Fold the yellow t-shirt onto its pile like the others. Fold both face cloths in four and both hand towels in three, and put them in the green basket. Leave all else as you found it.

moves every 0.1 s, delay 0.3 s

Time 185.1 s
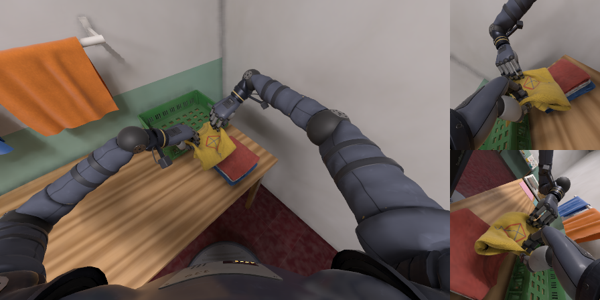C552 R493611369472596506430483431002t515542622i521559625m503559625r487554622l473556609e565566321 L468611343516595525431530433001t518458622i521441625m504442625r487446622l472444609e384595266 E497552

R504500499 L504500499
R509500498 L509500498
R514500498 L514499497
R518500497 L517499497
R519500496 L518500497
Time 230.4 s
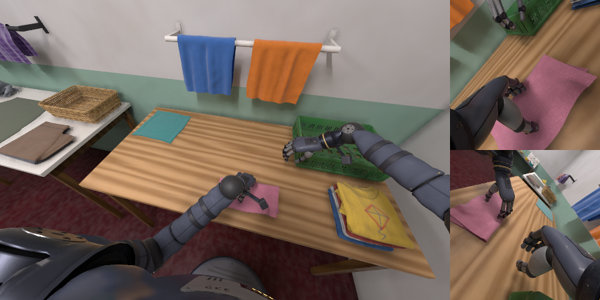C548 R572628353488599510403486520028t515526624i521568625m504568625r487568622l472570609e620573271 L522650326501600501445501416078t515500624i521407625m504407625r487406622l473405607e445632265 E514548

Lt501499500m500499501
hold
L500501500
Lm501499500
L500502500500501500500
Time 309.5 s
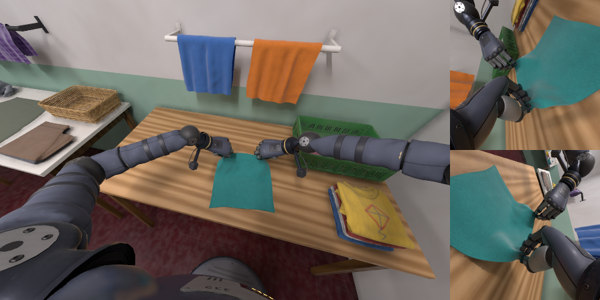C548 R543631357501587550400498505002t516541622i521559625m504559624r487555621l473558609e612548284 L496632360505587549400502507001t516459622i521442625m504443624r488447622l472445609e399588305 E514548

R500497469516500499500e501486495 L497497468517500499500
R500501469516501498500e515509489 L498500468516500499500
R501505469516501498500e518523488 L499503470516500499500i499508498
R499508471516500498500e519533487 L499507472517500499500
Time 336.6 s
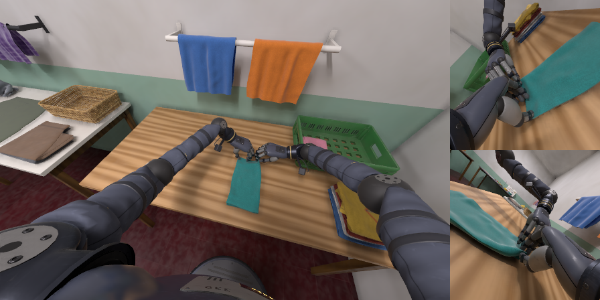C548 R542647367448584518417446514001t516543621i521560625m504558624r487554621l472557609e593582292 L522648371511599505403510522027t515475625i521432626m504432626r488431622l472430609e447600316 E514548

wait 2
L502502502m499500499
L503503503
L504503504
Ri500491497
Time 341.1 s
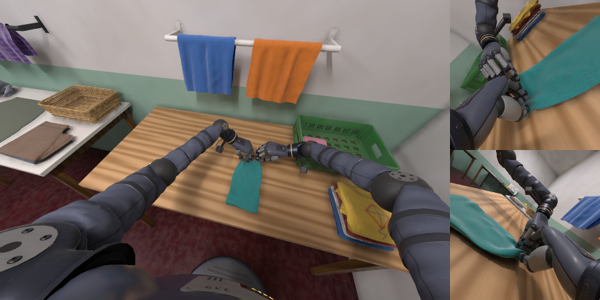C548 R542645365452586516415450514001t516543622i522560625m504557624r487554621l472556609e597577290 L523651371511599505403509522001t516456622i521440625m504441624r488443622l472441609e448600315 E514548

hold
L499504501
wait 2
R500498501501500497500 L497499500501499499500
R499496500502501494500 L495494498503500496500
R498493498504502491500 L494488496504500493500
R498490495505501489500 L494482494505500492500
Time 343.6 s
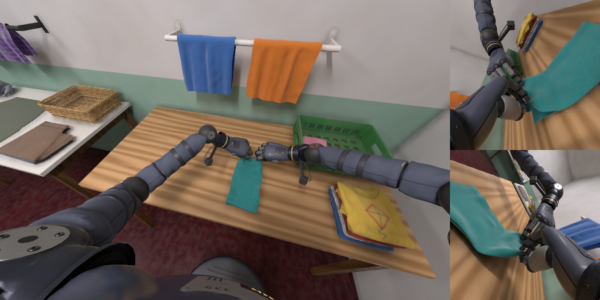C548 R540634358472585545406466505001t516542622i522559625m504557624r487554621l472556609e615564280 L519635363528590534406518528000t516456622i521440625m504444624r488447622l472445609e427609304 E514548

R500500500
hold
R500499499501500500500 L500501501499500500500
R499497497502500499500 L500503503497501499500
R499495494503500498500 L500505506494501499500
R498494492504500498500 L500506508493501499500
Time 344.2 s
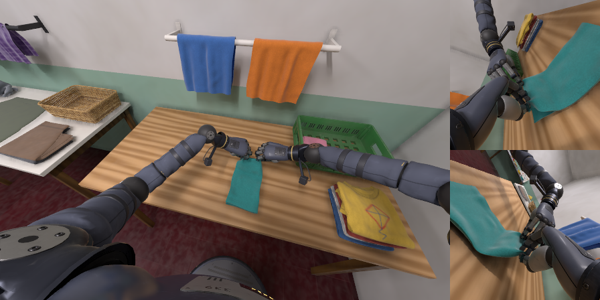C548 R540634358472585545406466505001t516542622i522559625m504557624r487554621l472556609e615564280 L519635363528590534406519528000t515456622i521440625m504444624r488447622l472445609e427609304 E514548

R499494492505501498500 L499507508492501499500
R499494492505501498500 L499507508492501498500
R499495494503500498500 L499506506494501499500t501492497
R500496496502500498500 L499504505496501500500
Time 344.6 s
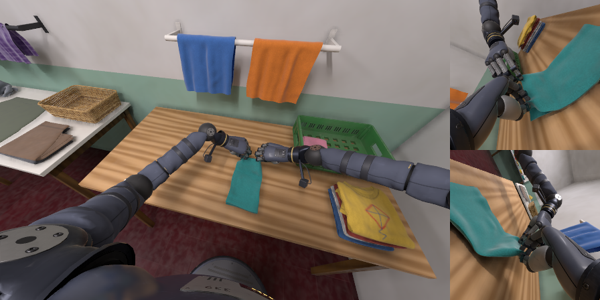C548 R539632355474583550405468504001t516542622i522560625m504556624r487554621l472556609e618562277 L519638365530592524407523528000t515456622i521440625m504445623r488447622l472445609e431608306 E514548

hold
hold
Lt500504503i500502501m500501502r500505500l500505500
Lr500502500l500502500
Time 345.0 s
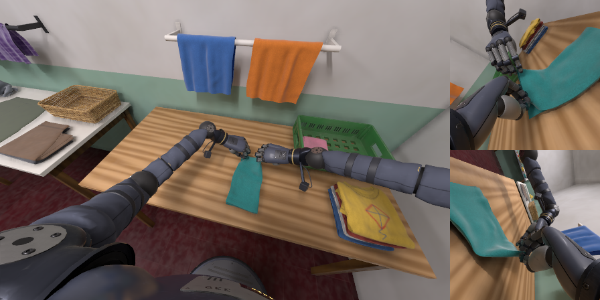C548 R539630353477581553404471503000t517543622i522558625m504557624r487554621l472556609e619561276 L519640367532593517408527527000t515453621i521444624m504445623r488447622l472445609e434607308 E514548

R499500500 Li500503500m500502501
R500500500 Li500506500m500504500
Lt501497499i500503499m500501500
Lt501490496i499506497m500502499
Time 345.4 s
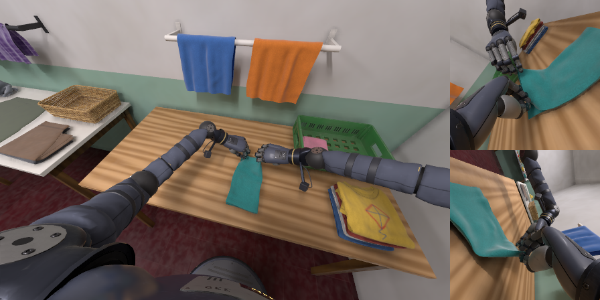C548 R539630353477581553404471503000t517543622i522558625m504557624r487554621l472556609e619561276 L519640367532593517407526527000t515457624i521445626m504446625r488449622l472447609e433607308 E514548

Lt502484494i499508496m501503498
L499500500t501489497i500506498m501502499
L497500501t501500499i500500499m500496500r500494500l499494501
L495499501t501514501i500490500m500491500r500489500l499487501
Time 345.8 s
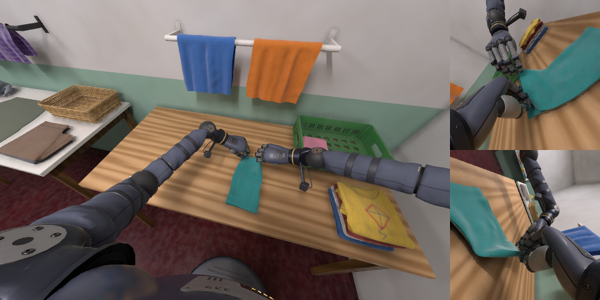C548 R539630354477581553404471503000t517543622i522558625m504557624r487554621l472556609e619561276 L519640367532593517407526527000t515455623i521446625m504448625r488449622l472447609e433607308 E514548

Lt500522501i500488500m500487501r500486500l501483500
Li500487500m500486501
Lr500491500l501493499
hold
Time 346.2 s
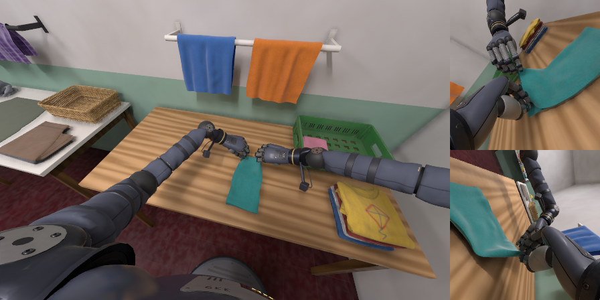C548 R539630353477581553404471503000t517543622i522558625m504557624r487554621l472556609e619561276 L518640368532593517407526527011t515465624i521438625m504440625r488439622l471435610e433607308 E514548

hold
L497500501499501498500t500502500i500498500m500498500r500497500l500498500
L493500502497501495500t500503500i500497500m500497500r500497500l500497500
L490501503495501492500t500505500i500495500m500495500r500495500l500495500
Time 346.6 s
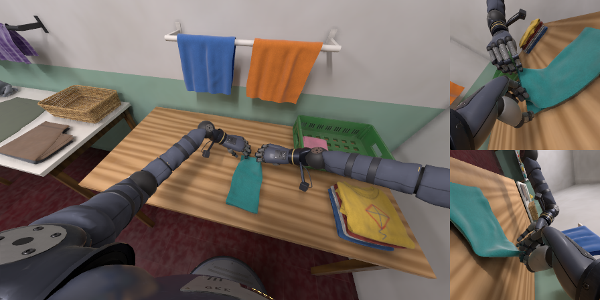C548 R539630353477581553404471503000t517543622i522558625m504557624r487554621l472556609e619561276 L518640367532593517407526527030t515476625i521431625m504430626r488430622l472428609e433607308 E514548

L487501503494502491500t500503500i500497500m500497500r500497500l500497500
L486501503494503490500t500506500i500495500m500495500r500495500l500495500
L486502504494502490500t500503500i500497500m500497500r500497500l500497500
L486506503494502490500t500505500i500495500m500495500r500495500l500495500
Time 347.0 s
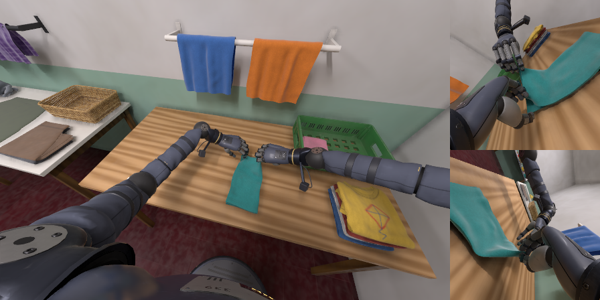C548 R539630353477581553404471503000t517543622i522558625m504557624r487554621l472556609e619561276 L514640368542590510412538527039t515480624i521426625m504426626r488425622l472423609e432607307 E514548

L486508503494502490500i500497500r500497500l500497500
L488507502496501492500t500503500i500497500r500497500
L493505501498501495500l500499500
L497504500499501498500
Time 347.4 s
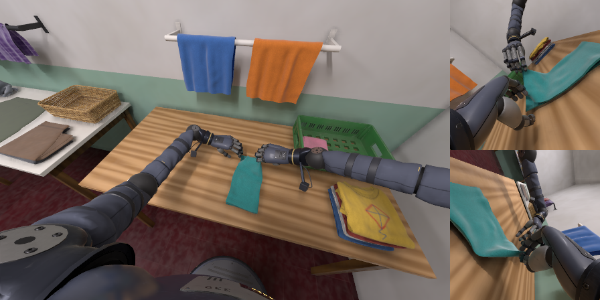C548 R539630353477581553404471503000t517543622i522558625m504557624r487554621l472556609e619561276 L508642369556583501420554526049t515485625i521421625m504421626r488420622l472418609e434608307 E514548

hold
hold
R500503504498500500500 L500499501500499503500t500499500i500501500r500501500l500501500
R500506508495501500500 L500498501500499506500t500497500i500503500m500503500r500503500l500503500
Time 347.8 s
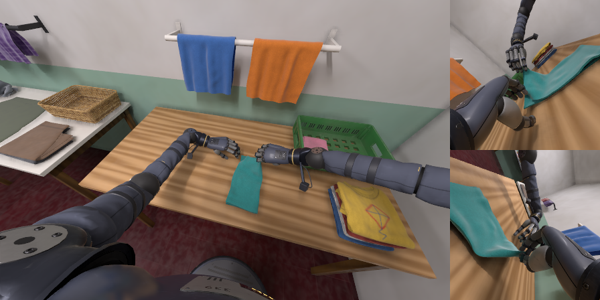C548 R539630353477581553404471503000t517543622i522558625m504557624r487554621l472556609e619561276 L506643369560580499423558526051t515486625i521420625m504420626r487419622l472417609e435608307 E514548

R500509513491501500500 L501498501501499509500t501495499i500502500m500502499
R501511516489501500500 L502498501501498511500t500497500i500503500m500504500r500503500l500502500
R502512516489501500500 L503497501501498512500t500497500m500501500r500503500l500502500
R502514514489501500500 L503498501501499512500t500493500i500504500m500502500r500504500l500504500
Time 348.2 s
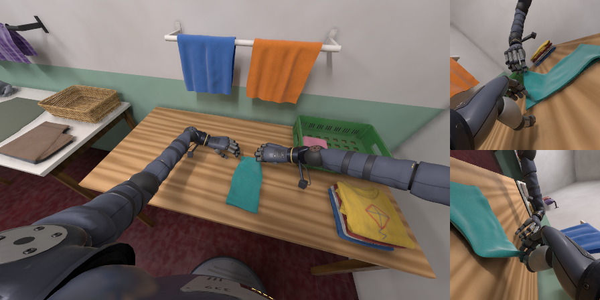C548 R539633357477585547405471506000t517543622i522558625m504557624r487554621l472556609e616560280 L506643370553585500418552525046t515484624i521422625m504422625r488421622l472420609e433607308 E514548

R502514513489501500500 L503499501501499512500t500499500i500501500
R502515512489501499500 L503499501501499512500t500495500i500503500m500503500r500503500l500503500
R501514511489501499500 L504499501501498512500t500501500i500503500m500503500
R501514509489501499500 L505499501501498513500t500496500i500502500m500501500r500502500l500502500
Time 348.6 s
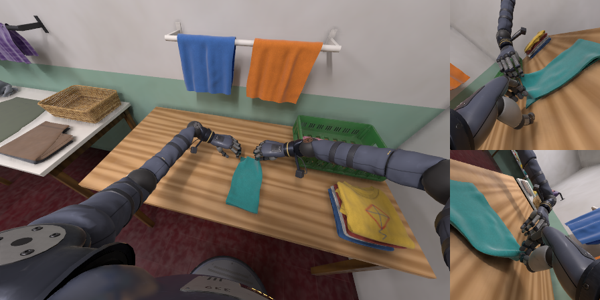C548 R540639363478592532405473512000t516543622i522558625m504557624r487554621l472556609e607561288 L507643370536593502409535523038t515478624i521425625m504424625r488425622l472423609e432604310 E514548

R501514507491501498500 L506499501501499513500t500501500i500502500m500502500
R501515504492501497500 L507500501502500511500t500496500
R501512502494501497500 L506501500502500509500t500501500
R500507501497500498500t500508497i499493498 L503500500501499506500
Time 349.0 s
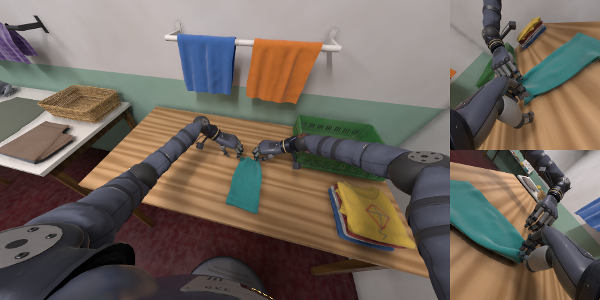C548 R541646366480597517404477518000t516543622i522558625m504557624r487554621l472556609e597564294 L508643371518598504404516521034t515477624i521428625m504427625r488428622l472426609e434601313 E514548

R500503501 L501500500
Rr500499500
hold
hold
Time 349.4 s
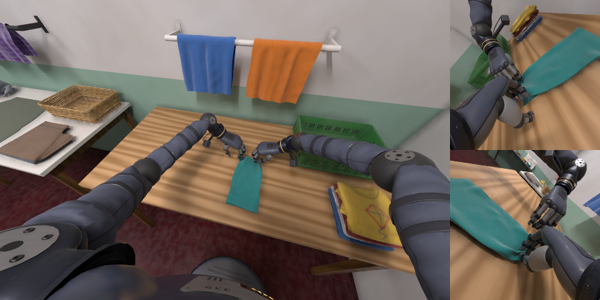C548 R541650367483598511404481519000t516542622i521558625m504557624r487554621l472556609e592566296 L509643371508600505402507521034t515477624i521429625m504428625r488428622l472426609e436599315 E514548

R504500499t500506498i499495498m500499500r500501500l500501500
R508499498t500497501i500501500m500504501r500507501l500507501
R508496499t499487502i500508500m500510501r500509500l500509500
R508492499t499483502i500510500m500511501r500512500l500511500
R513491497r500510500l501508500
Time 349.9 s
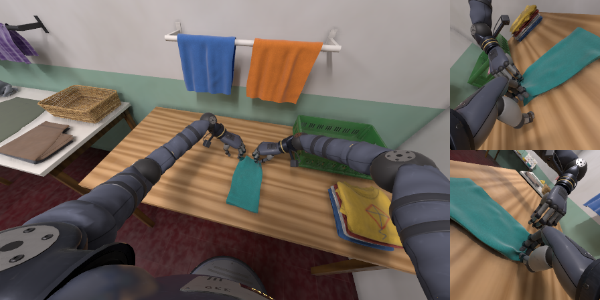C548 R543649366483598511404481519001t516542622i521558625m504557624r487555622l472558609e593565296 L510643371508600505402507521034t515478624i521429625m504428625r488428622l472426609e436599314 E514548

R518491496l501506500
R512495497
R504498499
hold
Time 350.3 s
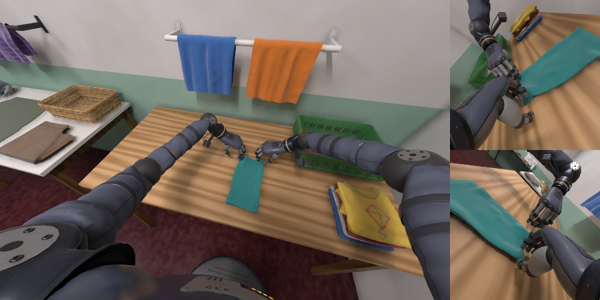C548 R548646365483598511404481519027t515526624i521568625m504568625r487568622l473569610e597563294 L510643371508600505402507521034t515478624i521429625m504428625r488428622l472426609e436599314 E514548

hold
R501500500t500501500r500499500 L504498500500501501500m500501500
R502499500500501501500t500502500i500498500m500499500r500498500l500499500 L509497500i500499500m500501500r500501500l500501500
R503499500500501502500t500505499i500499500 L515497500500502501500t500495499i500502500
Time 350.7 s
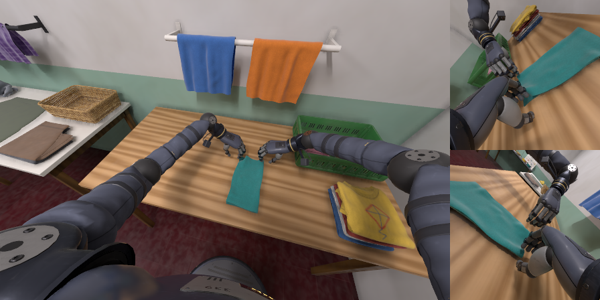C548 R549646365483598511404481519028t515525624i521568625m504568625r487569622l473571609e598562293 L510643371508600505402507521034t515478624i521429625m504428625r488428622l472426609e436599314 E514548

R504499499500501502500t500502500i500498500m500498500l500498500 L517498500501503501500t500499500m500501500r500501500l500502500
R504499500500501502500t500503500i500499500 L519498500501502501500t500496500
R503500500500501503500t500499501 L519500501500502501500t500502500i500499500
R503500500501501503500t500504500i500498500m500498500 L519503501500502500500t500501500i500499500
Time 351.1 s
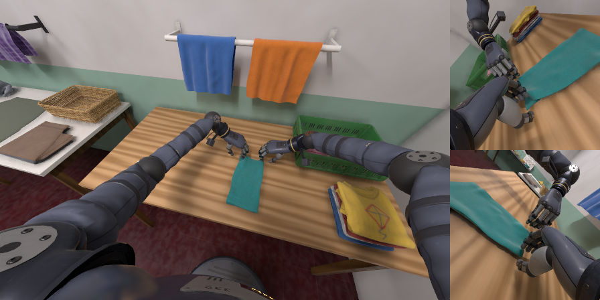C548 R550645365481598511404479520024t515528624i521567625m504567625r487567622l473570609e599563293 L515642372507600505403505524030t515475624i521430625m504429625r488429622l472427609e441597316 E514548

R503500500501501502500t500499500i500500501m501500500 L517506501
R502500501501501502500 L511511501i500501500
R501501501500501502500t500497500i500501500m500501500 L504514501
R500501501500500501500 L500513501
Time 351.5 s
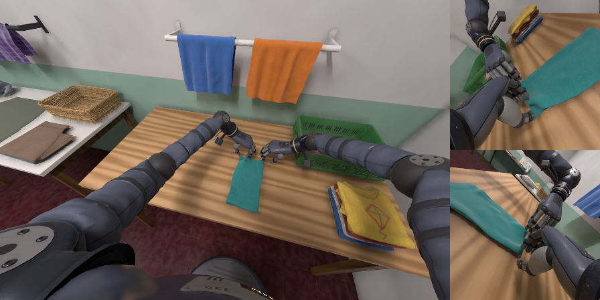C548 R552645365477597512406475522020t515530624i521565625m504565625r487567622l473569609e600564292 L523643372506600505404505526031t515476624i521429625m504430625r488429622l472428609e450596318 E514548

R500501500 L499510500
L500505500500501500500
R500500499500500501500
hold
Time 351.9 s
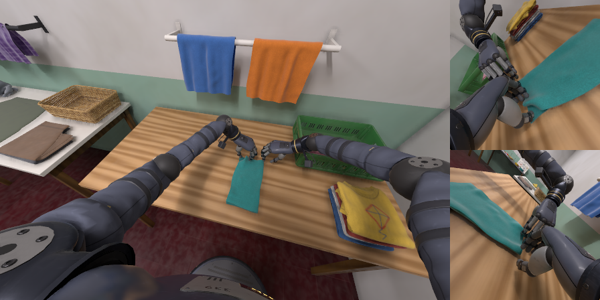C548 R552645366476596513406473522024t515527624i521566625m504566625r487567622l473569609e600566291 L524649373507600505404505526031t515476624i521430625m504430625r488429622l472428609e452596317 E514548

R500500500 L500500499
hold
hold
L500501500
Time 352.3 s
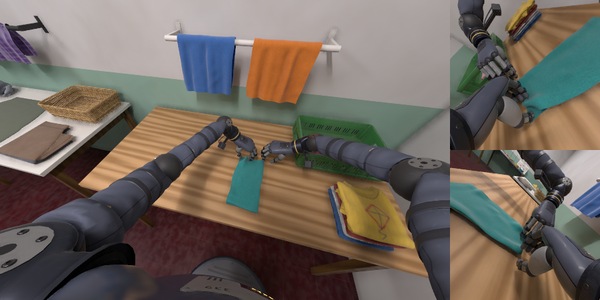C548 R552646366475596513406473522024t515527624i521566625m504566625r487567622l473569609e600566291 L524649373507600505404505527031t515476624i521430625m504430625r488429622l472428609e453596317 E514548

L500502500
L501502500
L500503500
L500503500
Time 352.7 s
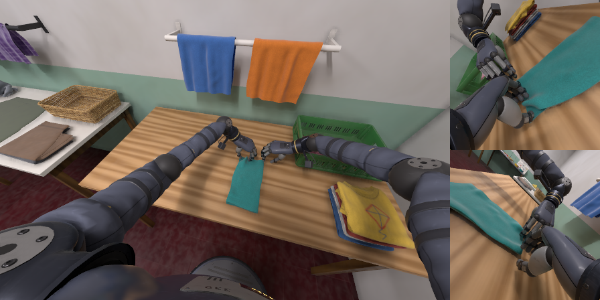C548 R552646366475596513406472522024t515527624i521566625m504566625r487567622l473569609e600566291 L524650373506600505404505527031t515476624i521430625m504430625r488429622l472428609e453596317 E514548

Lt500497500i500503500m500503500r500504500l500503500
Lt500495500i500502500m500501500r500506500l500505500
L499502500t501489498i500505499m500503499l500505500
Lt501485496i500508498m500504499r500504500l500504500
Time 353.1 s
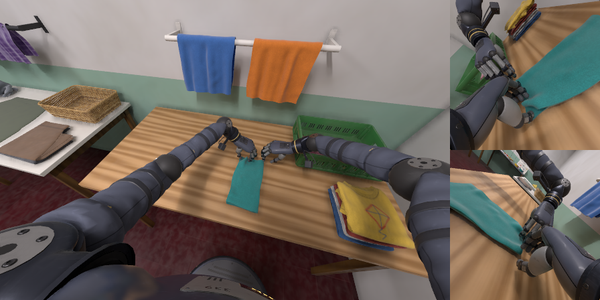C548 R552645366475596513406472522024t515527624i521566625m504566625r487567622l473569609e600566291 L525650373507600505404505527030t515476624i521431625m504431625r488430622l472429609e453596317 E514548

L499503501m500505499r500503500l501503500
Lt500494498r500503500l501503500
Lt500500501i500502500m500501500
Lt500503502i500501501r500502500l500502500
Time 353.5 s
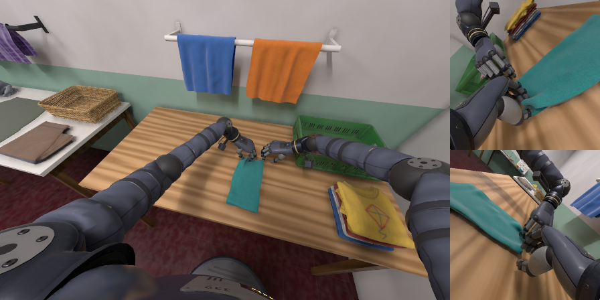C548 R552645366475596513406472522024t515527624i521566625m504566625r487567622l473569609e600566291 L525651373507600505404505527011t516462621i521437624m504435624r488436622l472434609e454596317 E514548

L499503500t500504502i500500501m500500501
Lr500502500l500502500
Lt499500500i500501500m500502500r500502500l500502500
Lt500499500i500502500r500502500l500502500
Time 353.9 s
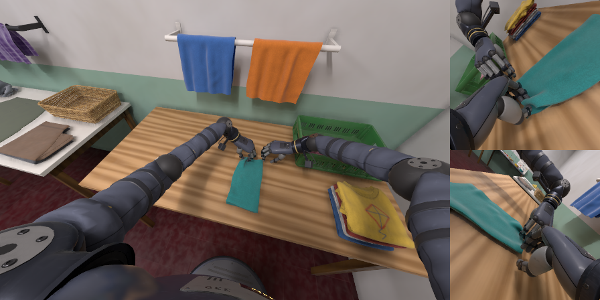C548 R552645366475596513406472522024t515527624i521566625m504566625r487567622l473569609e600566292 L525651373507600505404505527014t516466623i521437625m504436625r488440622l473438609e454596317 E514548

L498503501t500497499m500502500
Lt500492498i500505499m500503500r500501500l500501500
L497504501t501489496i499507498m500504499r500501500
Lt501490497m500504499r500501500l500501500
Li499508498r500501500l500501500
L497503501
Lt500493498m500503499r500501500l500501500
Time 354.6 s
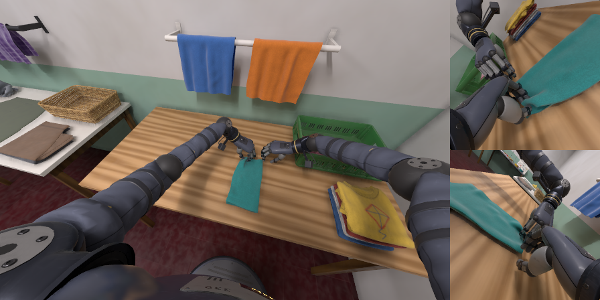C548 R552645366475596513406472522024t515527624i521566625m504566625r487567622l473569609e600566292 L524651373507600505404505527008t516461622i521438625m504439625r488442622l473440609e453596317 E514548

Li500508498r500501500l500501500
Lt500493498m500503499r500501500l500501500
Lr500501500l500501500
Lt500492497i500509497m500503499r500501500l500501500
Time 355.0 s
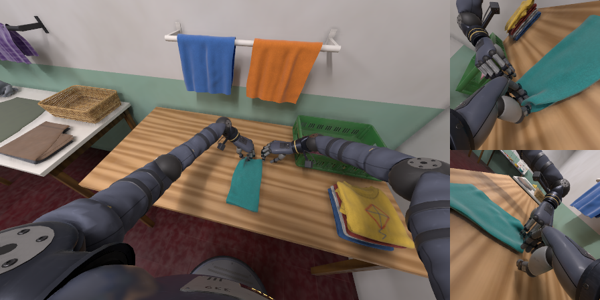C548 R552645366475596513406472522024t515527624i521566625m504566625r487567622l473569609e600566292 L524651373507600505404505527005t517459622i521439625m504440624r488444622l472442609e453596317 E514548

L498504500r500501500
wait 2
R498500501 L498502500499500498500
R495499502500500499500 L497500500499500496500
R492498503 L496498500498500493500
R491498504500500499500 L496496500497500490500
R491499504500500498500 L496496500497500489500
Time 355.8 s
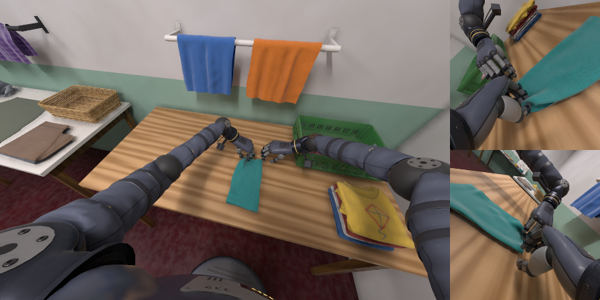C548 R551645366475596513406473522024t515527624i521566625m504566625r487567622l473569609e600566292 L524650373510599504404509527004t517459622i521439625m504440624r488444622l472442609e452597317 E514548

R491500503 L497495500497501489500
R492501503500500499500 L497495500497501489500
R493502503500500499500 L498496500497501489500
R494502502 L498498500497501492500
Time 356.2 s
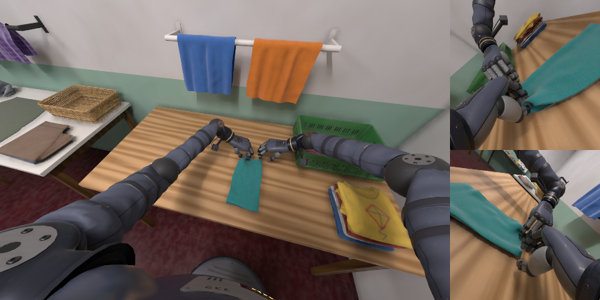C548 R547645367477597513406475522024t515527624i521566625m504566625r487567622l473569609e597565293 L523648373526597500407525527004t517459622i521439625m504440624r488444622l472442609e450599315 E514548

R496502501 L499499500498500495500
hold
L499500499500500499500
hold
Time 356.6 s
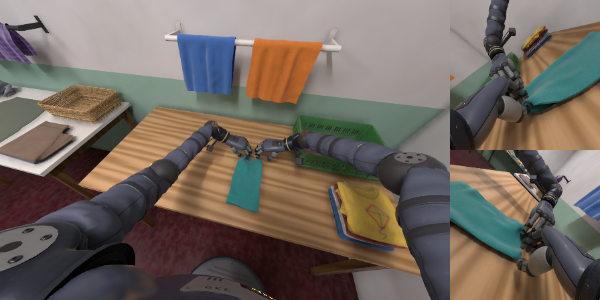C548 R545646368478597513405476522024t515527624i521566625m504566625r487567622l473569609e595566294 L522647372538592496411538526003t517459622i521439625m504440624r488444622l472442609e450600315 E514548

L500500500
hold
R500500500
hold
R499500500500500499500
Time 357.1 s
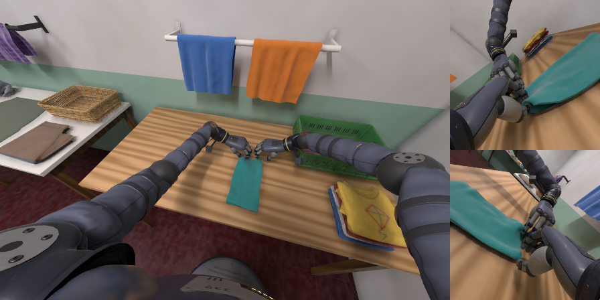C548 R545646368478597513406476522024t515527624i521566625m504566625r487567622l473569609e595566294 L522647372539592496412539526003t517459622i521439625m504440624r488444622l472442609e450600314 E514548

R499502500
R498504500
R497506499499500499500
R496508498
R497507499
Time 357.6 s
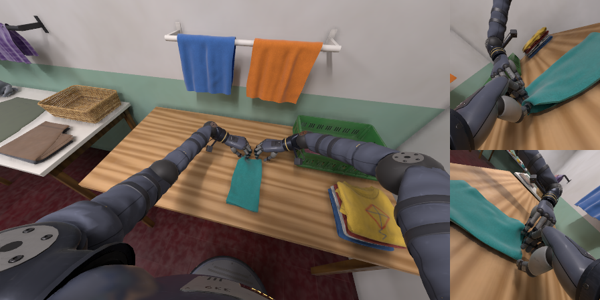C548 R544647369479597513405477522024t515527624i521566625m504566625r487567622l473569609e595566295 L522647372539592496412539526003t517459622i521439625m504440624r488444622l472442609e450600315 E514548

R498504499
hold
hold
R500500500
